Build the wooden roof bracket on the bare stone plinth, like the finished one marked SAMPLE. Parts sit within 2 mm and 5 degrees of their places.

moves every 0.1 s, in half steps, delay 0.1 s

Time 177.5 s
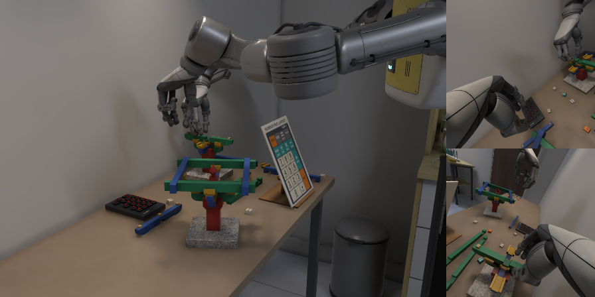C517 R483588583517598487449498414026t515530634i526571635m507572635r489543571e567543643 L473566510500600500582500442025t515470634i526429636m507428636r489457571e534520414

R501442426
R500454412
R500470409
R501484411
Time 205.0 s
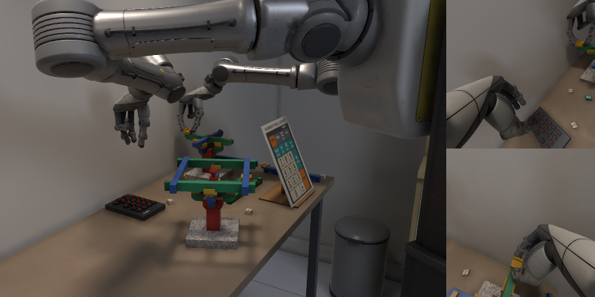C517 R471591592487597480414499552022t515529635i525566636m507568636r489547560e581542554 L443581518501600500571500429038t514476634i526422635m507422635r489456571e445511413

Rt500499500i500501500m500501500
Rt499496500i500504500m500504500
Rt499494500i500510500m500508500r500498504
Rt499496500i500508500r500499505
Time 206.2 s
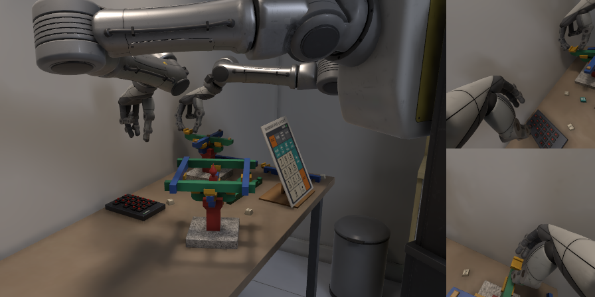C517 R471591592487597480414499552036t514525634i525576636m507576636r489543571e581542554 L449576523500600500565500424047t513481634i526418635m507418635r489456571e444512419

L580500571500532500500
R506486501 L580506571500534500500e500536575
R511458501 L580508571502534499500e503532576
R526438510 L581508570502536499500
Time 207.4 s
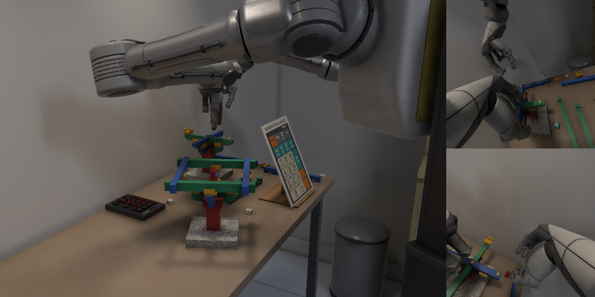C517 R501573607490599487415498552036t514525634i525576636m507576636r489543571e609543571 L496581567500600500494500400047t513481634i526418635m507418635r489456571e450528465

R596478547503500495500 L577508568500536500500
R595476549503498495500 L577508568501536502500
R595476549506498495500 L579508570503536500500
R596478547506500495500 L579510570502534499500
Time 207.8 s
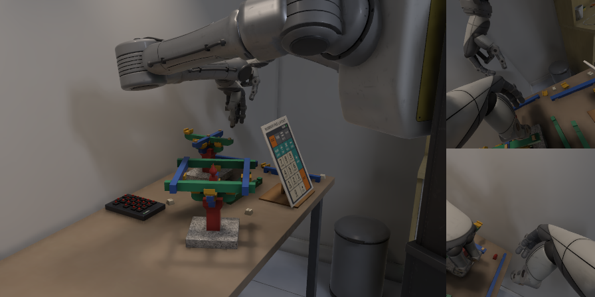C517 R523567620494599492415499552036t514525634i525576636m507576636r489543571e629541577 L515583585500600499464499407047t513481634i526418635m507418635r489456571e462528487

R595478546506500495500 L577512568502532499500e564492584
R594476547506500495500 L575524565503532500500e571496579
R592478546505500496500 L567544559503530500500
R589480545505500496500 L551564546502526499500
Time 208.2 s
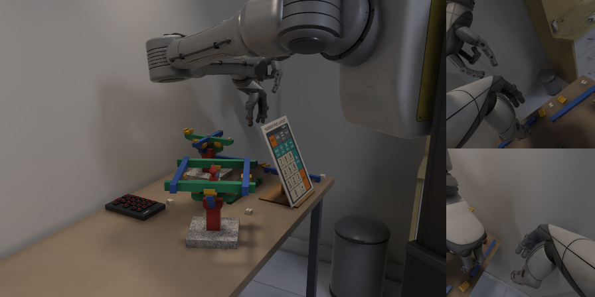C517 R541564629497600496415499552036t514525634i525576636m507576636r489543571e640539579 L529587598500600499444499417047t513481634i526418635m507418635r489456571e472527501

R588490544503500495500 L530584527502518499500
R577504537503500495500 L513598510502510499500
R550520523503500497500 L503602500
R527524511 L498594494
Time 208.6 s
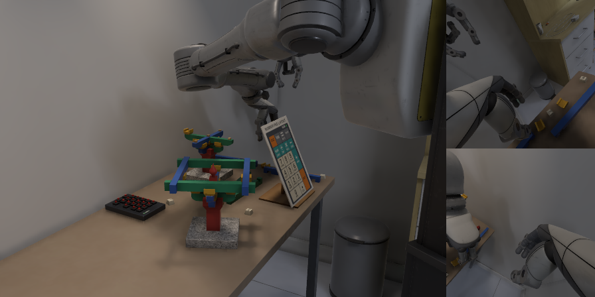C517 R560562639499600499414500552036t514525634i525576636m507576636r489543571e652537579 L538604606500600499433500426047t513481634i526418635m507418635r489456571e486535509

R511514504 L498574494
R502502499 L496548495
L498520494
L499502496
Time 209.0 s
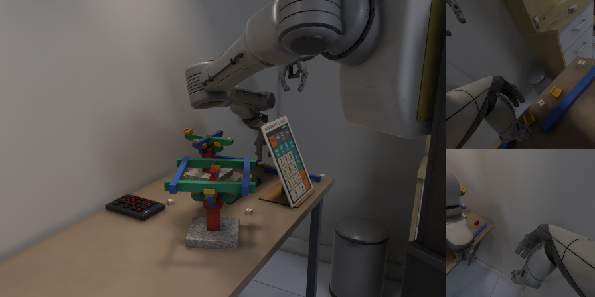C517 R564566641499600500414500552036t514525634i525576636m507576636r489543571e655538579 L538621605501600500432500426047t513481634i526418635m507418635r489456571e492544508

L500498497501500502500
hold
hold
L499496496
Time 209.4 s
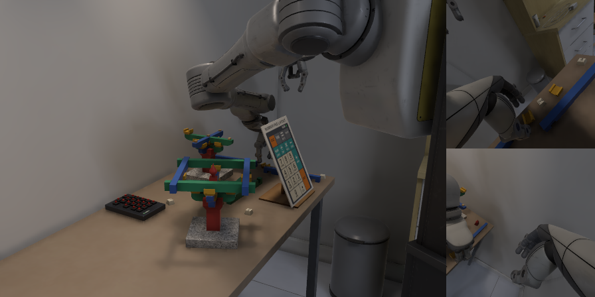C517 R564566641500600500414500552036t514525634i525576636m507576636r489543571e655538579 L538622606500600500433500426047t513481634i526418635m507418635r489456571e492544508

hold
R496498495
R493498495
hold
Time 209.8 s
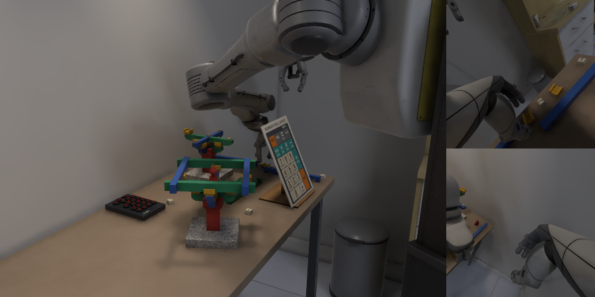C517 R563566641500600500414500552036t514525634i525576636m507576636r489543571e654538579 L537621605500600500433500426047t513481634i526418635m507418635r489456571e492544508

hold
hold
L499512496t501495500i500503500m500504500
L499526496t501494500i500505500m500505500e519508507
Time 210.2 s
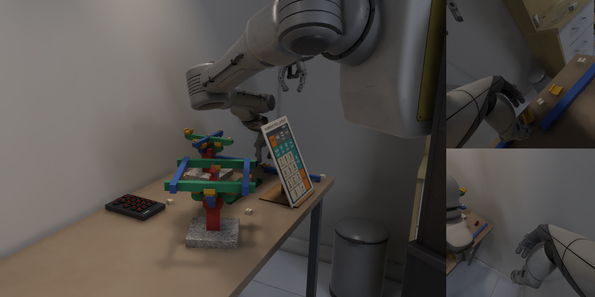C517 R563566641500600500414500552036t514525634i525576636m507576636r489543571e654538579 L537622605500600500433500426046t514480634i526418635m507418635r489456571e493545508

L501528494t501494500m500505500
L499520496t501496500i500504500m500505500
L499512496t501496500i500504500m500505500
Li500504500m500505500
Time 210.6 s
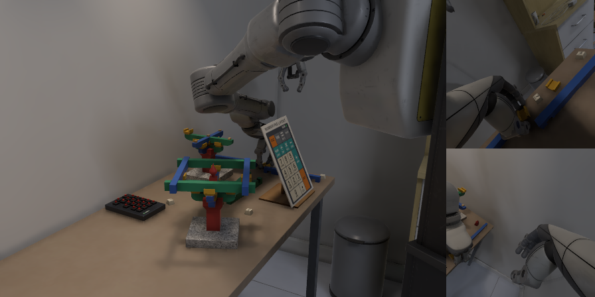C517 R563566641500600500414500552036t514525634i525576636m507576636r489543571e654538579 L537628605500600500433500426034t515474634i526423635m507424635r489456571e494546509

Lt501496500i500504500m500505500
Lt501496500i500504500m500505500
Lt501495500i500504500m500505500
Lt501495500i500504500m500505500
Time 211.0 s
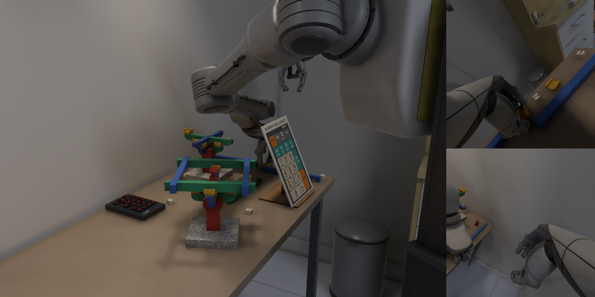C517 R563566641500600500414500552036t514525634i525576636m507576636r489543571e654538579 L537628605500600500433500426024t515471634i526429635m507431635r489456571e495547509

Lt501495500i500504500m500505500
Lt500499500i500504501m500500499
L499498496i500505500m500500499
Lt501492498i499501499m500504498
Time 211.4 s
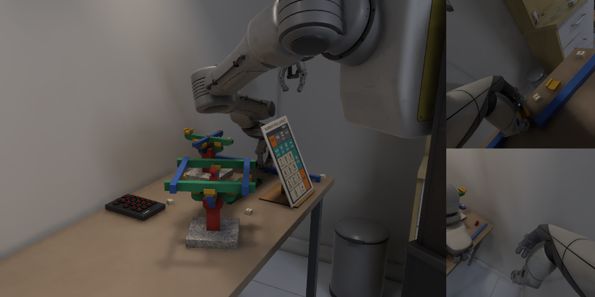C517 R563566641500600500414500552036t514525634i525576636m507576636r489543571e654538579 L537627605500600500433500426022t515471635i526433636m507432635r489456571e495546509

Lt501486497i499503498m500507498r500500497
Lt502482495i499505498m500508498
Lt502483495i499506498r500500497
Lt501484496i499507498m499509497r500500497
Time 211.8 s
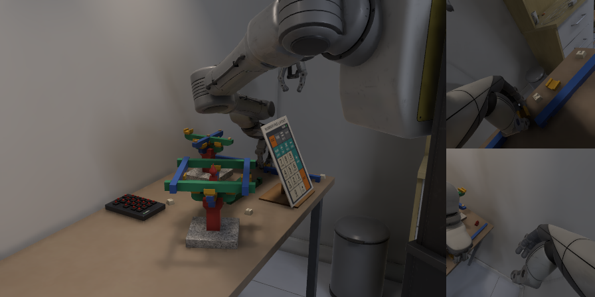C517 R563566641500600500414500552036t514525634i525576636m507576636r489543571e654538579 L537627605500600500433500426019t515468634i526432635m507433636r489456569e495547509

Lt501485496r500500497
Lt501485496r500500497
L501498494t501485496r500499497
L499498493t501485496r500499497
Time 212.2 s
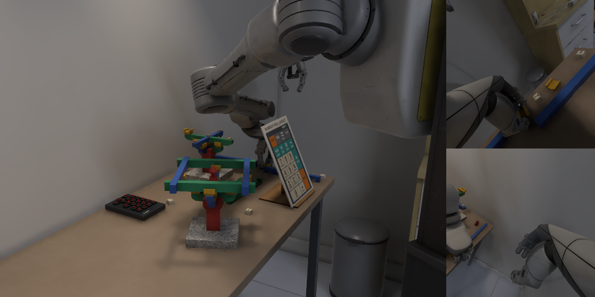C517 R563566641500600500414500552036t514525634i525576636m507576636r489543571e654538579 L537627605500600500433500426019t515468634i525432635m507434636r489456565e495547509

Lt501485496r500499497
Lt501485496r500499497
L499498496t501485496
Lt501485496r499499499
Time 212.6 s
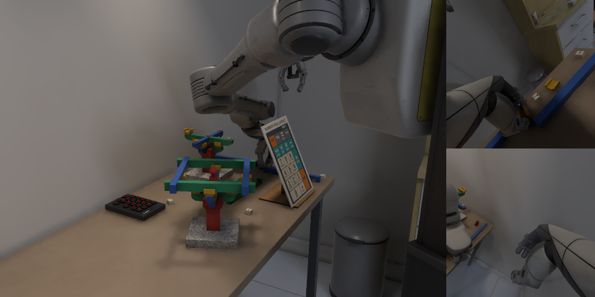C517 R563566641500600500414500552036t514525634i525576636m507576636r489543571e654538579 L537627605500600500433500426019t515468634i525432635m507434636r489455561e494547508

R498496488t500501500i500498500m500499500 L499496496t501485496
R496494470t500505499i500496499m500497499e507500499 L499494496t501485496
R495506450502498499500t500501500i500498500m500499500 L498482494t501485496i499506498
R493536435502494499500t500501500m500499500 L495458491500498500500t501485496m500509496
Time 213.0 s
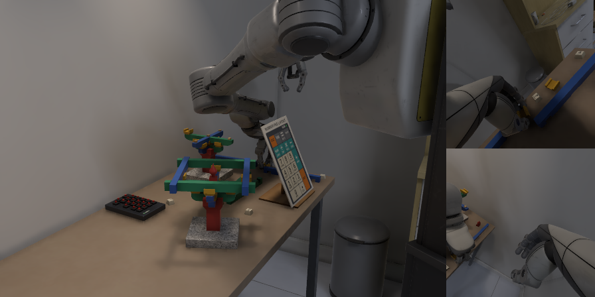C517 R563566635500600500414500551031t515527634i525573635m507574635r489543571e657539578 L537626605500600500433500426019t515468634i525432635m507434636r488454561e493546508

R491562430503494500500i500501500 L486436483500496500500t501485496
R490574425503492500500 L472424469500494500500t501485496
R488576426502492499500 L457422455500492500500t500485496
R490578428502492499500 L448424447500490500500t500485496
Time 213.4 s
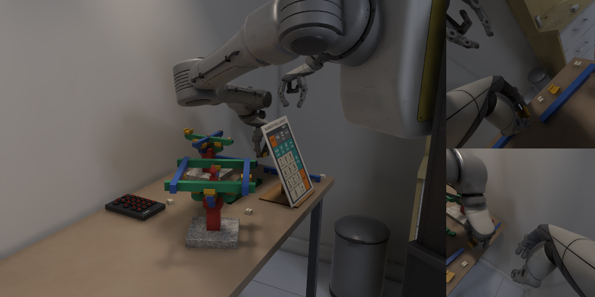C517 R561581621500600502412499547032t515527634i525574635m507574636r489543571e661550572 L531611599499600501436500423019t515468634i525433635m507434636r488454561e480540502

R491576430503492500500 L446430444500490500500t500485495e428464448
R493576428503492500500 L446434441500490500500t500485495e434460448
R491576430502494499500 L445434439500490500500t500485496
R492578431502494499500 L443436441500490500500t500485496
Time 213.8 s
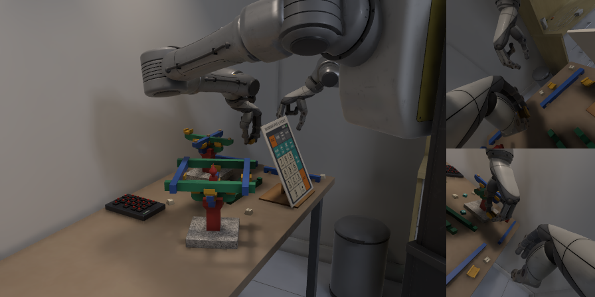C517 R559596608500600504409498542032t515527634i525574635m507574636r489543571e664559566 L521598589499600502441501419019t515469634i525433635m507434636r488454561e468534493

R492580434503494500500 L440440440499490498500t500485496
R494580443503494500500 L439448439499490498500t500485496
R495576453502494499500 L447468445498492501500t500485496m499509496
R497562471502496499500 L465500461t500485496
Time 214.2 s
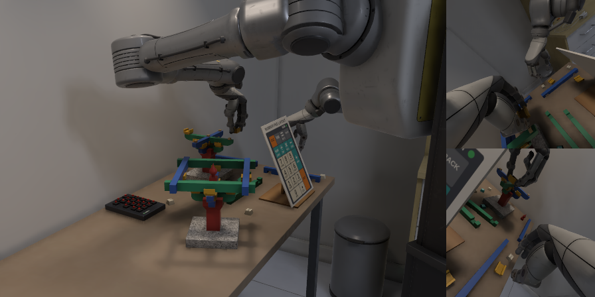C517 R558613595500600506408498538032t515527634i525574635m507574636r489543571e665570557 L508587576499600502448501415019t515469634i525433635m507434635r488454561e456527478

R499542486 L483518480t500485496
R502522496 L494516492t500485496
Lt500485496
Lt500485496
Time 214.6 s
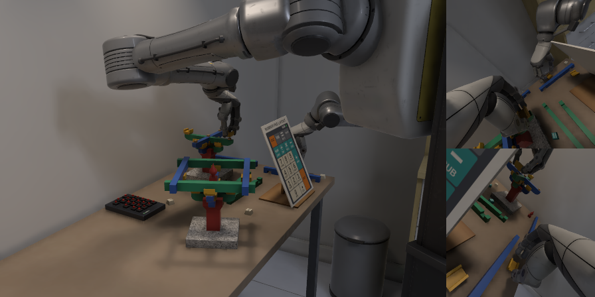C517 R557622592501600506407498537032t515527634i525574635m507574636r489543571e664574552 L505589572498600501448500414019t515469634i525433635m507434635r488454561e453527472

Lt500485496
L502498499t500485496
Lt500485496
R503498500 L501498502t500485496i500505499
L501498502t500485496
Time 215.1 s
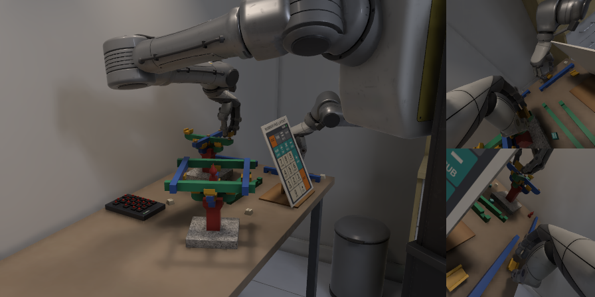C517 R557621592501600506407498537032t515527634i525574635m507574636r489543571e664574552 L505589573498600501448500414019t515469634i525433635m507434635r488454561e453527473

L503498500t500485496
R502498499 Lt500485496
Lt500485496
R502500499 Lt500485496
R502510499 Lt500485496
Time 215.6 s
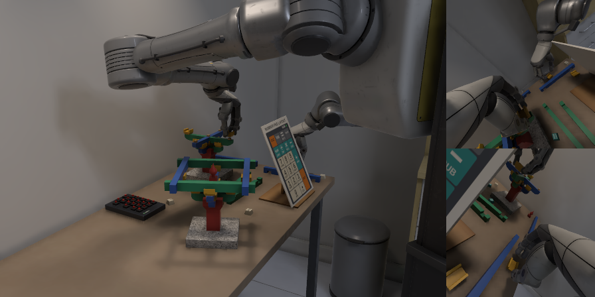C517 R557621592501600506407498537032t515527634i525574635m507574636r489543571e664574553 L505589573498600501448500414019t515469634i526433635m507434635r488454561e453527473

R502524499 Lt500485496
R500528497 Lt500485496
R502524496 Lt500485496
R503514497 Lt500485496
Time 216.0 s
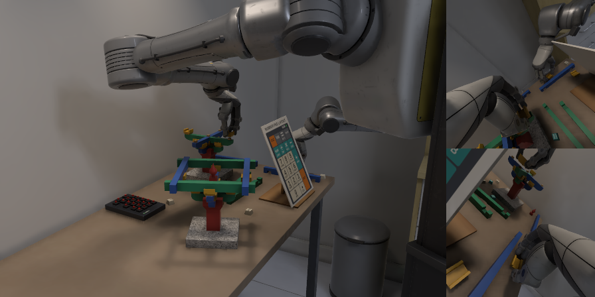C517 R558626592501600506407498537032t515527634i525574635m507574636r489543571e664576551 L505589573498600501448500414019t515469634i526433635m507434635r488454561e453527473

R502504499 Lt500485496
Lt500485496
Lt500485496
Rt500501500i500499500m500499500 Lt500485496
Rt501504500i500496500m500495500 L502500499502498499500t500485496
Rt501505500i500495500 L502502499503498497500t500485496
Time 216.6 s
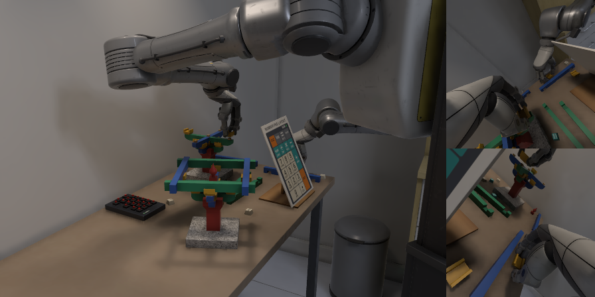C517 R558628592501600506407499537032t515527634i525574635m507574636r489543571e664576551 L505589573498600501448500414019t515469634i526433635m507434635r488454561e453527473

Ri500495500m500495500 L502504499t500485496
Rt501505500i500495500m500495500 L502506499t499485496
Rt501505500i500495500m500495500 L503508497t499485496
R500500500t500502500i500495500m500494500 L503508497t499485496
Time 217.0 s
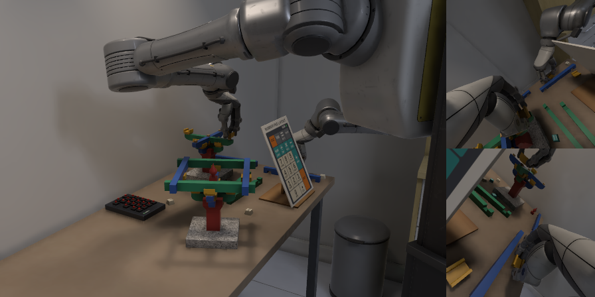C517 R558627592501600506407499537023t515529635i525568636m507568636r489543571e664576551 L505591573499600503449502414019t515469634i526433635m507434635r488454561e453528472

Rt500504499i500499499m500498499 L502504499t499485496
R502500499t501510498i499497499m500497498r500500499 L498502501t499485496
Rt502516496i499496498m500495497r500500497 Lt499485496
Rt502517495i499494498m500494497 Lt499485496
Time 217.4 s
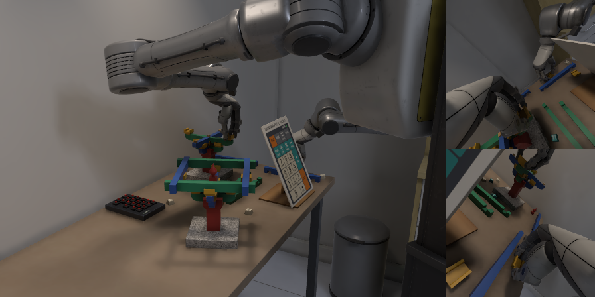C517 R558627592501600506407499537021t515530635i525566635m507566636r489543570e664576551 L505592573499600503449502414019t515469634i526433635m507434635r488454561e454529472

Rt502517496i499493498m500492497r500500497 Lt499485496
Rt501516496i499492498r500500497 Lt499485496
Rt501515496r500500497 Lt499485496
Rt501515496r500500497 Lt499485496
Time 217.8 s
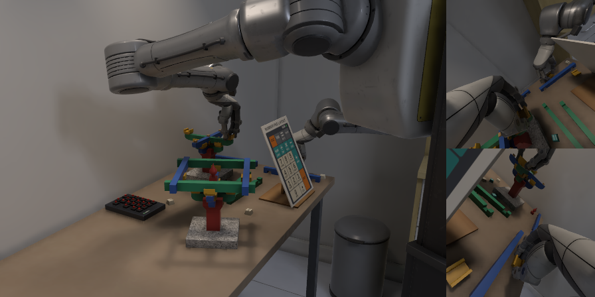C517 R558627592501600506407499537019t515531634i525566635m507566636r489543567e664576551 L505592573499600503449502414019t515469634i526433635m507434635r488454561e454529472

Rt501515496r500501497 Lt499485496
R502498499t501515496r500501497 Lt500491498i499503499m500506498
R502496499t501515496 Lt500498500i500501500m500501500
R502482499t501515496r500501498 Lt500501500i500499500m500499500
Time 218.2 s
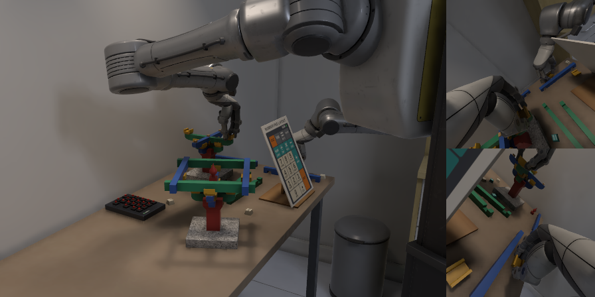C517 R558627592501600506407498537019t515531634i526566635m507566636r489544563e664576551 L505592573499600503449502414020t515469634i526433635m507434635r488454561e454529472

R500452500t501516496
R499422498t501516496r500501499 Li500499500m500499500
R500402497t501516496r499502499 Lt500501500i500498500m500499500
R502390499t501516496 Lt499504500i500496500m500496500
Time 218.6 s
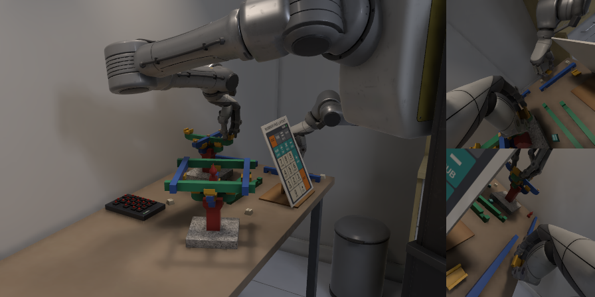C517 R558618592501600506407498537019t515531634i526566635m507566636r489545561e665573553 L505592573499600503449502414023t515471634i526431635m507432636r488454561e453529472

R502386499t501516496i499493498 Lt499507499i500493500m500491499r500502504
R500386497t501516496 L500488497t499504500r500501506
R499386498t501516496 L499462496t500501500m500495500r501501506
R499386498t501516496 L487444485500496500500r501501506
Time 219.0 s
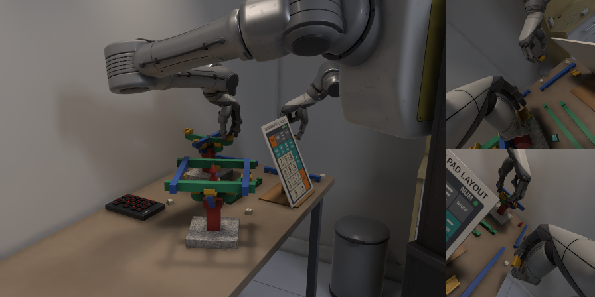C517 R558592592500600507407498537019t515531635i526566636m507566636r488547560e665562564 L505590573499600502449502414036t514476634i526424635m507424635r488455565e453527472

R493386495t502516496 L464444462499492498500r501501505
R475396489500502500500t502516496 L443456443499488498500
R442424478t502516496 L430474434499486498500
R415456469499504498500t502516496 L424488430500484500500e473466421
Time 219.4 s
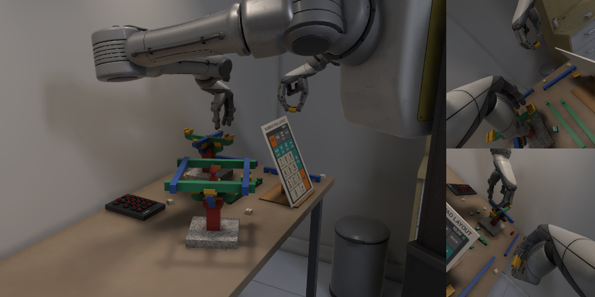C517 R556571592500600507407498538019t515531635i526566636m507566636r488547560e660554570 L498580567500600502454502411036t514475634i526424635m507423635r490456571e448521464

R401488465t502516496 L424496430499484498500e479470421
R397510463500504500500t502516496 L427496431497484500500e483470420
R397522463501504502500t502516496 L429496429497484500500
R398524462501504502500t502516496 L430494431498482501500
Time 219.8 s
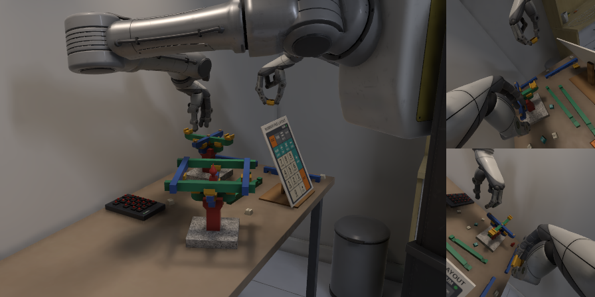C517 R535567585502600506408499540019t515531635i526566636m507566636r488547560e639552573 L481579552500600502465502406036t514475634i526424635m507423635r490456571e443514445

R400524461501504502500t502515496 L430494431498482501500
R400524464501504502500t500506498i500496499m499496499e404496478 L427496431499484498500
R398524465501504502500t498490503i501504502m500504503r501498505 L427496431499484498500
R433516475t499493504i501501502m500501503r501497511 L453498453
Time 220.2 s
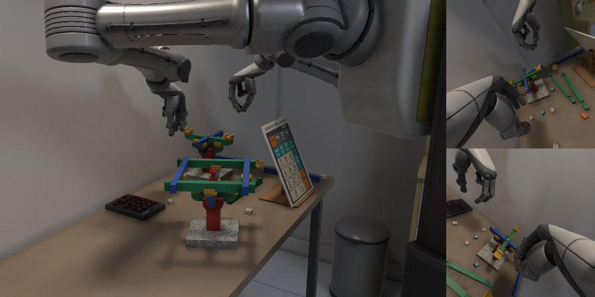C517 R513572577502600506410500543000t518546631i525559634m507558633r488547560e617553568 L465578537500600501477501403036t514475634i526424635m507423635r490456571e442507427

R475506489t499496503i501499501m501499502 L485498482498496501500
Rt500503501i500495500m500496500r500499506
Rt501506500i500495500m500495500
R506500501500500500500t501506500i500496500
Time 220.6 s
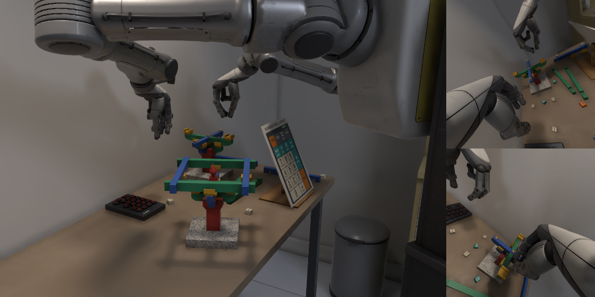C517 R503575573502600506410499544002t517540635i526559635m507558635r489544571e609553566 L458578531500600501482501402036t514475634i526424635m507423635r490456571e443503421

Rt500504498i499498499m500498499
R500498497t501510497i499495499m500495498r500500498
Rt501515494i498492497m499493496r500500497
Rt501507498i499496499m500497499r500500497
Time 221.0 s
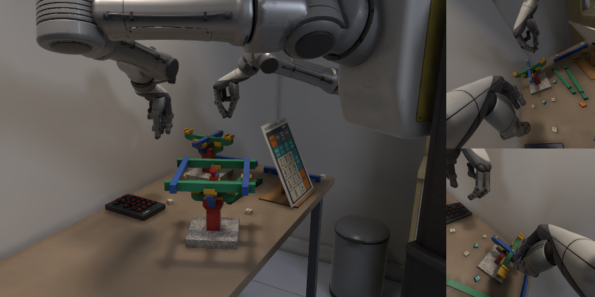C517 R503575573502600506410499544000t518546634i526556636m507554635r489544570e609553566 L458578530500600500482500402036t514475634i526424635m507423635r490456571e443503421

R507498502500498500500t500503499i499498499m500499500r500500498
R526502512498486501500t499497500i500503500m500505501
R544508526497472503500t498488501i502512501m500513501r500500502
R554510533495464504500t497482501i502517501m501522502r500500504
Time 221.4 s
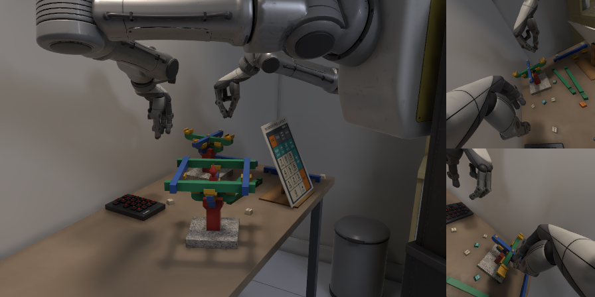C517 R506576575502600506407499537000t518544634i526557636m507556635r489544568e616553568 L458578531500600500482500402036t514475634i526424635m507423635r490456571e443503421

R556508534494462502500t497484500i500515500m500517500
R552508532496462501500i498509499m500509499
R549508527494462502500
R546512524494462502500
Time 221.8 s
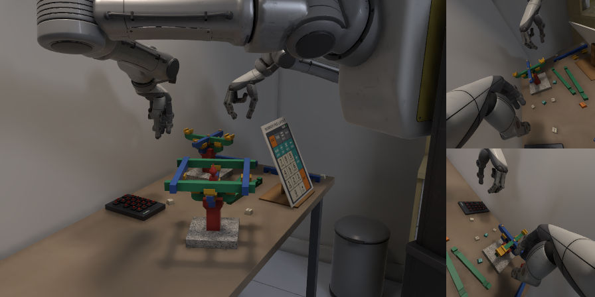C517 R516578582499600503401499513030t515528634i526573636m507575636r489544571e626551572 L459578531500600500482500402036t514475634i526424635m507423635r490456571e443503421

R546514524496462501500
R545520520494462499500
R544524513494462499500
R541528505494462499500
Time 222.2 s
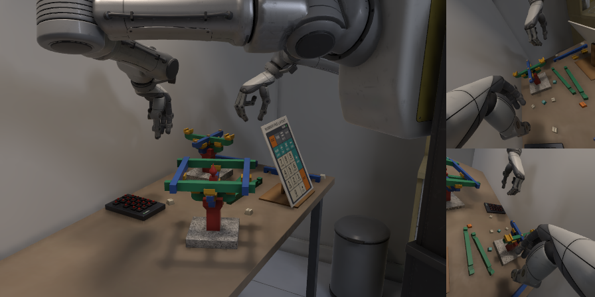C517 R525581587498600499401498485032t515527634i525575635m507575635r489544572e635547575 L459578531500600500482500402036t514475634i526424635m507423635r490456571e443503421

R537532501494462499500
R533534496494462499500
R529536494496462498500
R525538490496460498500
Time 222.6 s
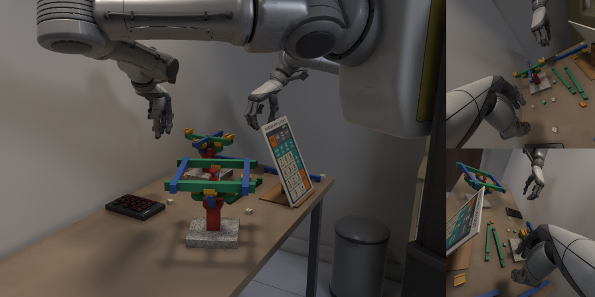C517 R534589587499600494411497454032t515527634i525575635m507575635r489544572e637547575 L459578531500600500482500402036t514475634i526424635m507423635r490456571e443503421

R524540485495462497500
R523542484495462497500
R522542482496462498500
R523542481497462497500
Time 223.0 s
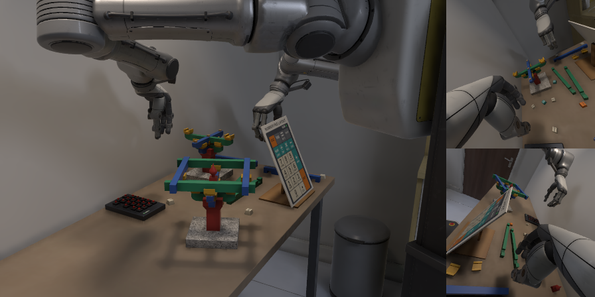C517 R538598584503600491426496433032t515527634i525575635m507575635r489544572e634548575 L458578531500600500482500402036t514475634i526424635m507423635r490456571e443503421

R525544480496462495500
R525546480496462495500
R525546477497462497500
R527550473499464496500
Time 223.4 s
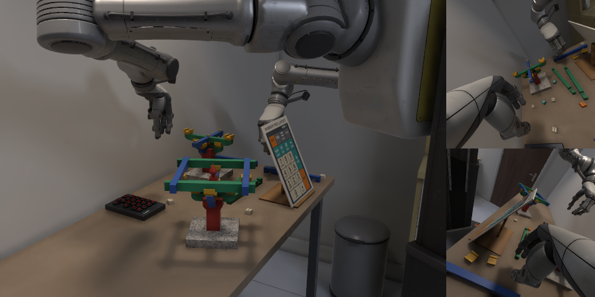C517 R543608580507599490448495415032t515527634i525575635m507575635r489544572e628550573 L458578531500600500482500402036t514475634i526424635m507423635r490456571e443503421

R527550467499470496500
R528546464500482497500
R524538467
R515520480
